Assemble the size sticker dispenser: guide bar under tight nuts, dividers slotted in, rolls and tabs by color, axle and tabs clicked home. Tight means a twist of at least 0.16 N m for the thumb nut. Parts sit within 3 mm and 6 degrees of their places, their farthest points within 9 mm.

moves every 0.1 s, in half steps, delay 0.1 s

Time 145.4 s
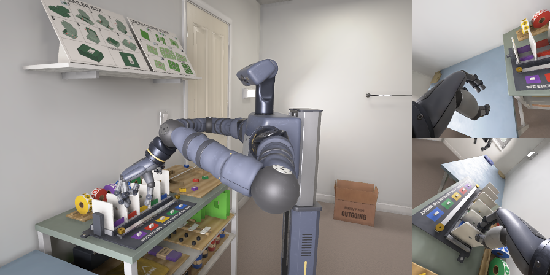C509 R446589556493600499459496409000t515540625i524555626m507555625r490542556l478542551e505545643 L450575433500600500600500502038t515480624i524427625m506427625r490460566l478461559e532547381

R500522500
R502520501
R502518501
R500512500
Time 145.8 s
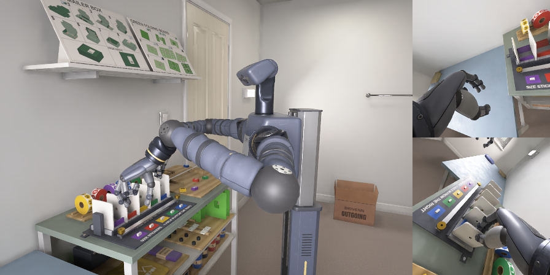C509 R446594556493600499459496409000t515540625i524555626m507555625r490543556l478542551e505547643 L450575433500600500600500502038t515480624i524427625m506427625r490460566l478461559e532547381

hold
hold
hold
Rt500506498i499497499m499496498
R500498500t500501500i500499500m500499500
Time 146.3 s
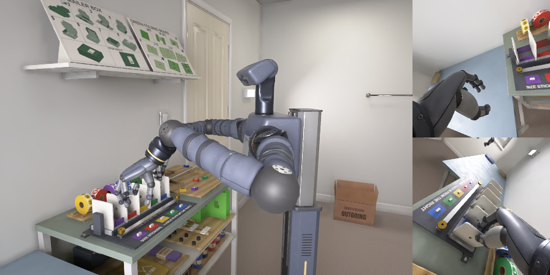C509 R446595556493600499459496409000t515540625i524555626m507555625r490543556l478542551e505548643 L450575433500600500600500502038t515480624i524427625m506427625r490460566l478461559e532547381

R500496500t500499500i500502500m500502500
R500494500t500498500i500503500m500503500
R500490500t500497500i500504500m500504500
R500484500t500492500i500507500m500507500r500499502l500499501
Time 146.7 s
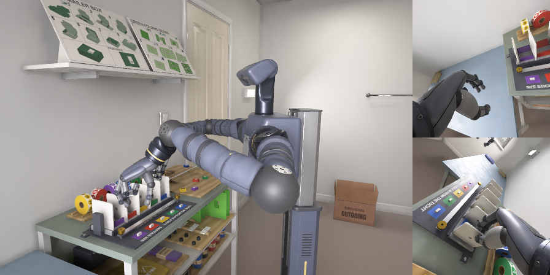C509 R446594556493600499459496409005t515537625i524558626m507557626r490543556l478542551e505548643 L450575433500600500600500502038t515480624i524427625m506427625r490460566l478461559e532547381

R500474500i500505500r500500504l501498505
R500468500r500499503l500499503e498482499
R500478500r500498506l501498505
R502492501r500498505
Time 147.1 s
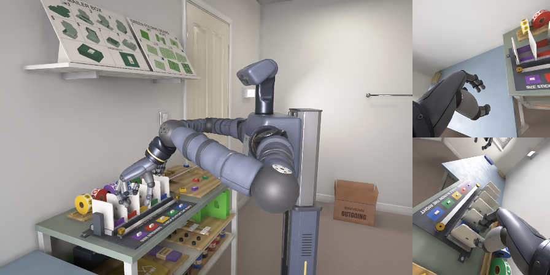C509 R446589556493600499459496409018t515530625i524563626m507564626r490542560l478541555e505546643 L450575433500600500600500502038t515480624i524427625m506427625r490460566l478461559e532547381

Rr500499505l501499504
Rr500500502
Rr500500502
Rr500500501
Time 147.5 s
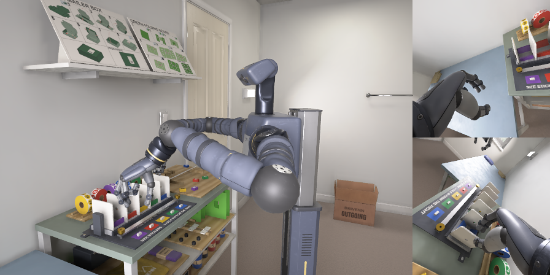C509 R446589556493600499459496409019t515530625i524564626m507564626r490540565l479539559e505545643 L450575433500600500600500502038t515480624i524427625m506427625r490460566l478461559e533547381

R498498499500502500500t500498500i500503500m499503500
R491494501500510500500t500489500i500511500m499511500
R482488504501518503500t500481500i500519500m500519500
R466488506501532504500t500476499i500524499m500524499
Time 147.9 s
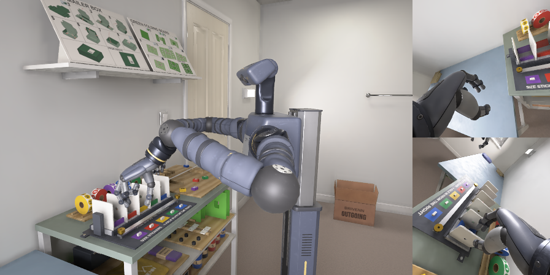C509 R445588557493600500454496411032t515523625i524571626m506571626r490540566l479539559e505545643 L450575433500600500600500502038t515480624i524427625m506427625r490460566l478461559e533547381

R455490508501546504500t500476499i500523499m500523499
R449496508501554504500
R446500509501556504500i500507500m500507500
R444500509503558505500
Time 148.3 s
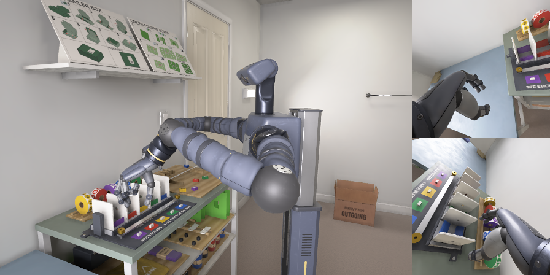C509 R435586559490599503427495432084t515497624i524597625m506597625r490540566l479539559e502543641 L450575433500600500600500502038t515480624i524427625m506427625r490460566l478461559e533547381

R444500509503558503500e463490471
R444502509503558503500
R444502509503556503500
R444504509505556504500
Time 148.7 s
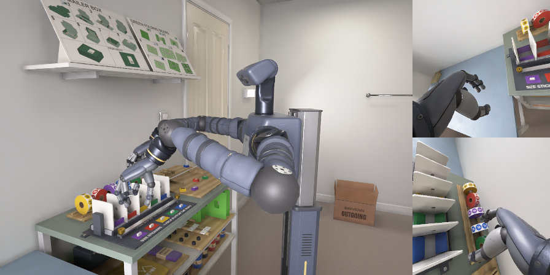C509 R423587561491599509405494468087t515496624i524598625m506598625r490540566l479539559e494542635 L450575433500600500600500502038t515480624i524427625m506427625r490460566l478461559e532548381

R444506509505558504500
R444510509505558504500
R444514509504556501500
R447518507504554501500e455502434
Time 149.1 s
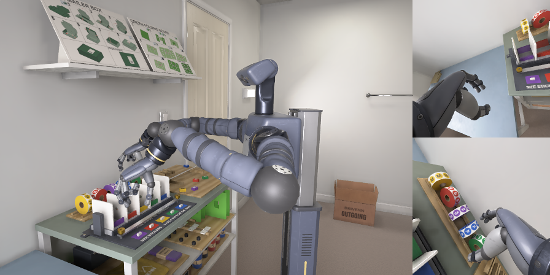C509 R411588563494599515401492510087t515496624i524598625m506598625r490540566l479539559e484543624 L450575433500600500600500502038t515480624i524427625m506427625r490460566l478461559e532547381

R451522509506552502500e458500431
R462526506504540501500
R473528504502526501500
R486522504502514501500
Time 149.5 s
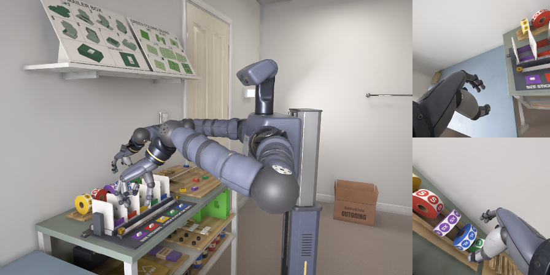C509 R401593565499598519410491542087t515496624i524598625m506598625r490540566l479539559e476544610 L450575433500600500600500502038t515480624i524427625m506427625r490460566l478461559e532547381

R497512503
R502506501
hold
hold
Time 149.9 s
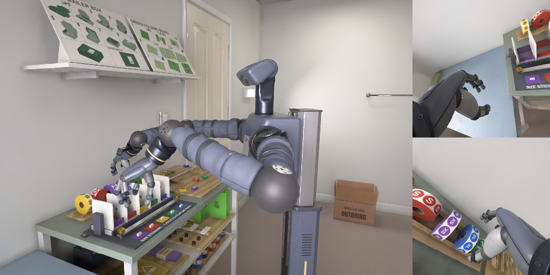C509 R400596565500598520411491545087t515496624i524598625m506598625r490540566l479539559e474546607 L450575433500600500600500502038t515480624i524427625m506427625r490460566l478461559e532547381

hold
hold
R500500500
hold
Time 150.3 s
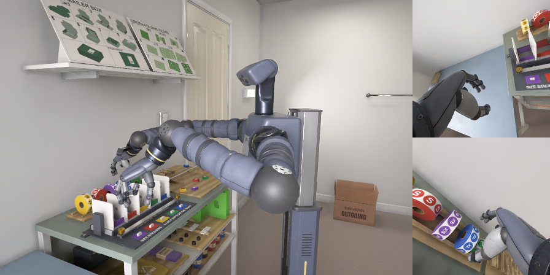C509 R400596565500598520411491545087t515496624i524598625m506598625r490540566l479539559e474546607 L450575433500600500600500502038t515480624i524427625m506427625r490460566l478461559e532547381

R498512499
R498532499
R498548499499500497500
R497550501
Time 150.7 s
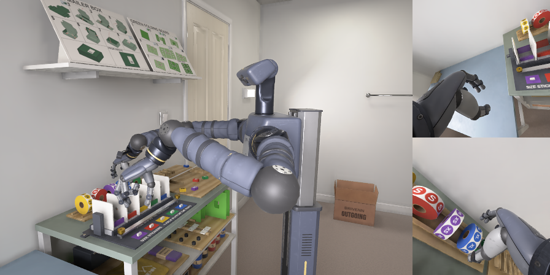C509 R400600565500598520411491545087t515496624i524598625m506598625r490540566l479539559e474547607 L450575433500600500600500502038t515480624i524427625m506427625r490460566l478461559e532547381

R499538502
R500520500
R500508500
hold
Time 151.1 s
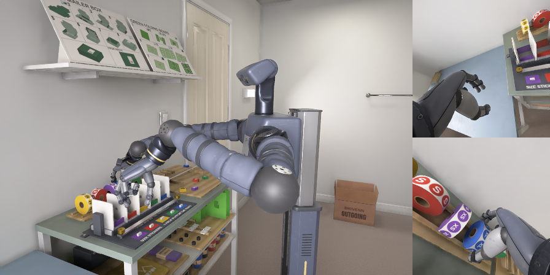C509 R400607565501598519411492545087t515496624i524598625m506598625r490540566l479539559e474551606 L450575433500600500600500502038t515480624i524427625m506427625r490460566l478461559e532547381

hold
hold
Rt500506500i500495500m500495500
hold
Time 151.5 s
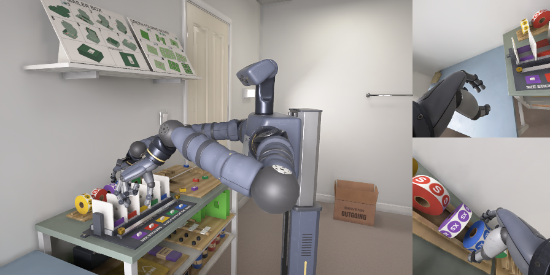C509 R400607565501598519411492545087t515496624i524598625m506598625r490540566l479539559e474552606 L450575433500600500600500502038t515480624i524427625m506427625r490460566l478461559e532547381

Rt500505500i500495500m500495500
Rt500505500i500495500m500495500
Rt500505500i500495500m500495500
Rt500501500i500499500m500495500
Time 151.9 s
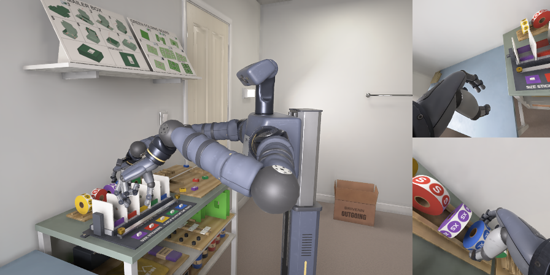C509 R400607565501598519411492545073t515502624i524591625m506591625r490540566l479539559e474552606 L450575433500600500600500502038t515480624i524427625m506427625r490460566l478461559e532547381

Rt500505500i500498500m500499500
Rt500512501i499495501m500497500r500500498l500500499
Rt500518500i499492500m500494499r500500497l500500497
Rt501518500i499491500m500492499r500500497l501500497
Rr500500497
Rr500500497l501501498
Rr500500497l500500498
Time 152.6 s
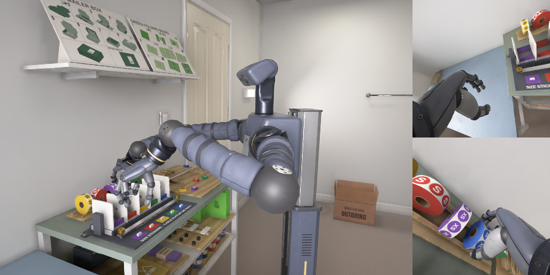C509 R400607565501598519411492545071t515504625i524590625m506590625r490540563l479539556e474552606 L450575433500600500600500502038t515480624i524427625m506427625r490460566l478461559e532547381

Rr500500497l500500498
Rr500500497l500500498
R503488499
R503468499r500501498l500501498
